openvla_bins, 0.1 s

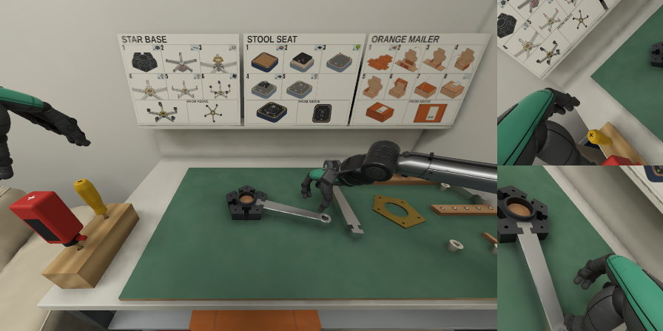R 197 105 498, -1 84 54, -37 -50 78, 44, tips 15 17 125, 24 76 126, 6 76 126, -10 40 66, -22 39 59. L -363 -21 301, 1 84 54, -20 53 -82, 96, tips 15 12 123, 21 -106 124, 4 -106 125, -13 -107 122, -28 -104 102. Base. Head 0 20. Camera 430, 0 -84 -55

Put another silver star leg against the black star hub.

134 128 128 129 116 120 118 128 128 128 128 128 128 128 128 128 128 128 128 128 128 128 128 128 128 128 128 128 255 128 128 128 128 128 128 128 128 128 128 128 128 128 128 128 128 128 128 128 128
